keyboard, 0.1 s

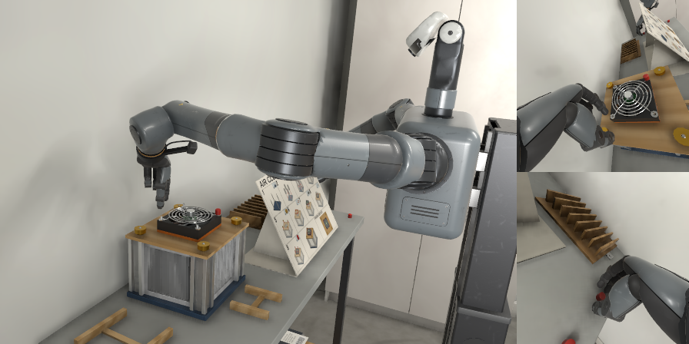R 233 679 1833, 0 100 0, -99 0 17, 27, tips 16 25 124, 25 69 125, 6 68 125, -13 40 67. L -209 415 1103, 0 100 0, 13 0 -99, 19, tips 17 -21 124, 26 -71 126, 6 -44 75, -13 -41 66. Base. Camera 697, 2 29 96, 100 -6 0

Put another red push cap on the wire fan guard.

R> x11
